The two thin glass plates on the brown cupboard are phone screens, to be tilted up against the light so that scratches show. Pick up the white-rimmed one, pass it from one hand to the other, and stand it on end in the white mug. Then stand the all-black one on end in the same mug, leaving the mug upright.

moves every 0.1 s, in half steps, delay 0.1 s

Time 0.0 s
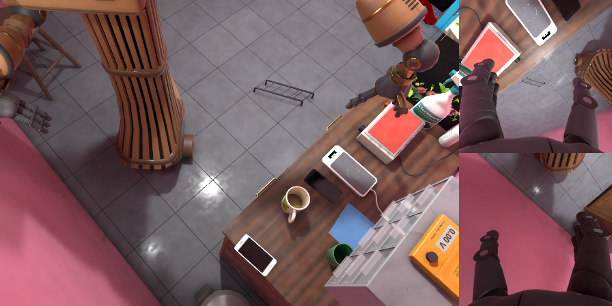C568 R353726364500600500600500497126t500425645i523574647m500574647r477574647e356694445 L626705373500600500400500503126t500576645i523426647m500426647r477426647e563618424

hold
Li500498499r500498499
Li500490495r500490495
Li500486493r500486493
Li500480489r500480489
Li500485491r500485491
Li500487491r500487491
Li500491493r500491493
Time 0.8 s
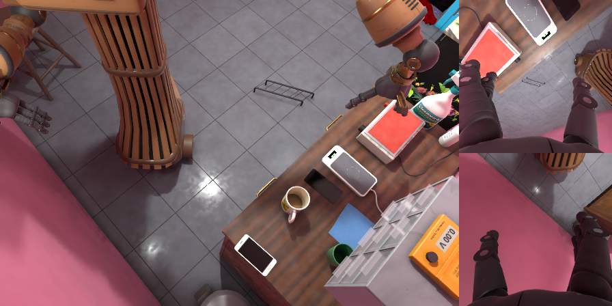C568 R353726364500600500600500497126t500425645i523574647m500574647r477574647e356694445 L626705373500600500400500503126t500576645i523406636m500426647r477406636e563618424

hold
Rt500501500i500499500m500499500r500499500 Lt500499500m500501500
R504504500500502498500t500509500i500491500m500491500r500491500 L495498491500498500500t500491500m500509500
R510508501503506494500t500512500i500488500m500488500r500488500 L490494479500496500500t500488500m500512500
R518516502507512491500t500511499i500489499m500489499r500489499 L481490462500492500500t500489500m500511500
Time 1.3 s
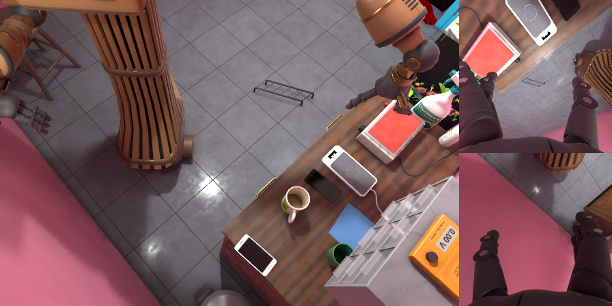C568 R354726364500600500600500496126t500425645i523573647m500573647r477573647e356694445 L626705373500600500400500503126t500575645i523398630m500427647r477398630e563618424

R526522502509518489500t500508499i500490499m500490499r500490499 L471488443500488500500t500491499m500511499
R532528503509520485500t500507500i500489500m500489500r500489500 L464484432500488500500t500493500m500511500
R534530501510522483500t500506500i500488500m500488500r500488500 L463482426500486500500t500494500m500511500
R536528501510522481500t500507500i500488500m500488500r500488500 L461482422500484500500t500494500m500512500
R540526500510524481500t500507500i500488500m500488500r500488500 L456480417500484500500t500493500m500512496
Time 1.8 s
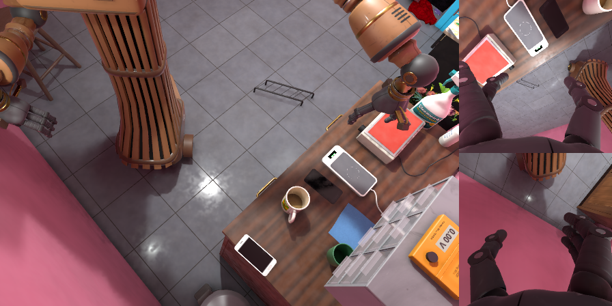C568 R361732365513599507597489479094t500441645i523552647m500552647r477552647e357694444 L618702357500600500400500492094t500559645i523398630m500447647r477398630e561628419

R542528498512526479500t500508499i500488500m500488500r500488500 L452478413500484498500t500492499m500511492
R545528494512528479500t500509499i500488500m500488500r500488500 L448478411500482498500t500491500m500506494
R543524492512528479500t500510500i500488500m500488500r500488500 L446478413500482500500t500491499m500502496
R545522492512526479500t500511500i500488500m500488500r500488500 L444478416500482500500t500491496
R543520492512526479500t500511500i500488500m500488500r500488500 L441478418500482500500t500492494
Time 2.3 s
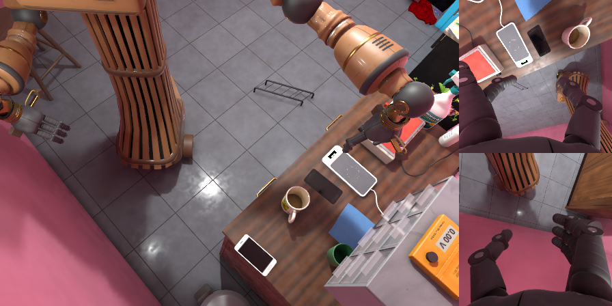C568 R374740364533594512586476454066t500451645i523535647m500535647r477535647e358695442 L605696333500600500403500476070t500549645i523398630m500461640r477398630e553639401

R543516488512526477500t500511500i500488500m500488500r500488500 L439478420500482500500t500498501i500501500m500508499r500501500
R542514486512526477500t500512500i500495500m500495500r500495500 L437478422500482500500t500501500i500500499m500501500r500500499
R540512484512528479500t500512500i500495500m500495500r500495500 L435478424500482500500t500497498i500499499m500502500r500499499
R540512482512528479500t500512500i500496500m500496500r500496500 L431476425500480500500t500491497i500502502m500507498r500502502
R538510480510526479500t500512500 L428476429500480498500t500498497i500499500m500497500r500499500
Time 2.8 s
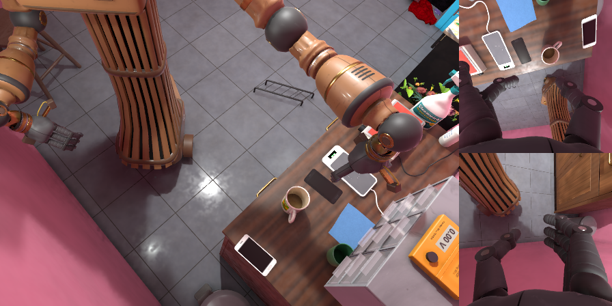C568 R386744361554583512565468432037t500467645i523522647m500522647r477522647e358695439 L589690311500600500409500459061t500543643i523398629m500464639r477398629e542641382

R536506479510526479500t500502500i500498500m500498500r500498500 L426478431500482498500t500500497
R534504477512528479500t500509497i500494498m500494498r500494498 L424478433500482500500t500502497
R534502475512528479500t500505500i500499500m500499500r500499500 L422476436500482500500
R533500473512528479500t500508498i500497499m500497499r500497499 L421476438500482500500
R529500471512526479500t500500501i500502501m500502501r500502501 L419478440500482500500
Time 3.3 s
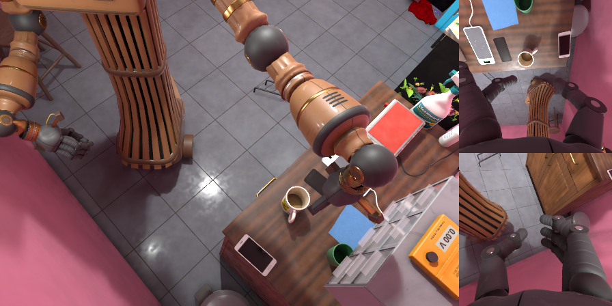C568 R397746354571570505539467414020t500478644i523516646m500516646r477516646e358695436 L568683292501600500418501443059t500539638i523397629m500462639r477397629e529639367

R527500470510526481500t500500501 L417476442500482500500
R523498472510524481500 L417476444500480500500
R516496479507520485500 L419478448500482500500
R509496487505514490500i500501500m500501500r500501500 L422480452500484500500
R507498495 L439484462498488500500
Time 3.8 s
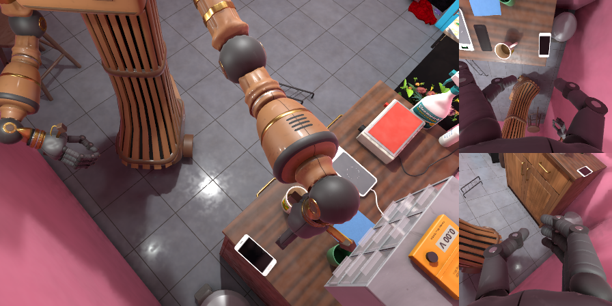C568 R404745346582557494513471405020t500480645i523517647m500517647r477517647e358695434 L546678276500600501429501429060t500540637i523397629m500462639r477397629e514633354

L462488476498492500500
R502500500500500500500 L483494490500496500500
hold
hold
hold
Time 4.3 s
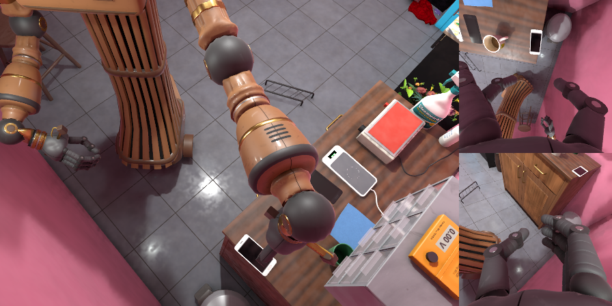C568 R405745346583555492509473404021t500480645i523518647m500518647r477518647e359695434 L537675270501600501434501425060t500540637i523397629m500462639r477397629e508629350

hold
R498502502 L500502500
R500508502e500510502 L500508500e500508500
R500516500e500520500 L500516500e500518500
R500524500e500526500 L500524500e500526500
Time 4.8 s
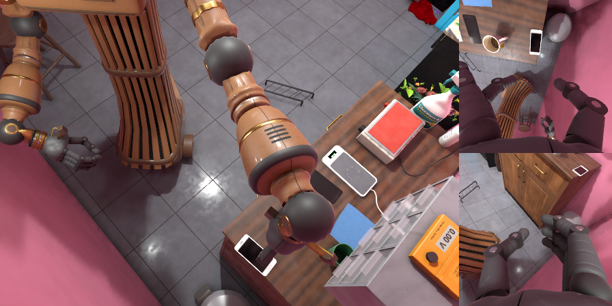C568 R405747346583555492509472404021t500480645i523518647m500518647r477518647e359696434 L537677270501600501434501425060t500540637i523397629m500462639r477397629e508629350

R500530500e500530500 L500528500e500530500
R500536500e500536500 L500536500e500536500
R500542500e500540500 L500542500e500542500
R500548500e500542498 L500548502e500544500
R500548502e500540498 L500548502e500544500
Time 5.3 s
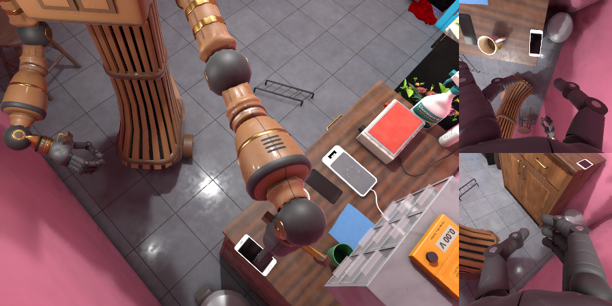C568 R405757346583555492509472404021t500480645i523518647m500518647r477518647e359705434 L537687270501600501434501425060t500540637i523397629m500462639r477397629e508638350

R500542502e500540500 L500542500e500540500
R500540500e500540500 L500540500e500540500
R500540500e500540500 L500540500e500540500
R500538500e500540500 L500538500e500540500
R500538500e500540502 L500538500e500540500
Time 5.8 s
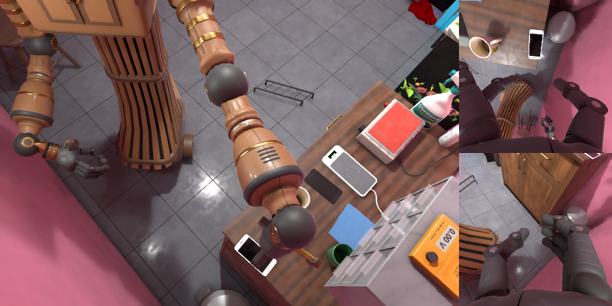C568 R405769346583555492509472404021t500480645i523518647m500518647r477518647e359716433 L537699270500600501434501425060t500540637i523397629m500462639r477397629e508650350

R500540502e500540500 L500540502e500542500
R500538502e500540500 L500538502e500540500
R500536500e500540500 L500536500e500538500
R500540500e500540500 L500538500e500540500
R500540500e500540500 L500540500e500542500
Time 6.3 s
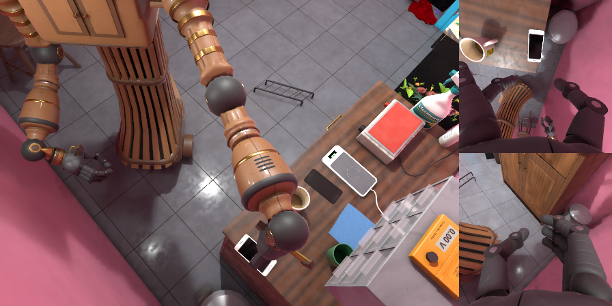C568 R405780346583555492509472404021t500480645i523518647m500518647r477518647e359727433 L537710270500600501434501425060t500540637i523397629m500462639r477397629e508661350

R500538500e500540500 L500538500e500540500
R500538500e500540500 L500538500e500540500
R500542502e500540500 L500540502e500542500
R500540502e500540500 L500540502e500542500
R500538500e500540500 L500538500e500540500
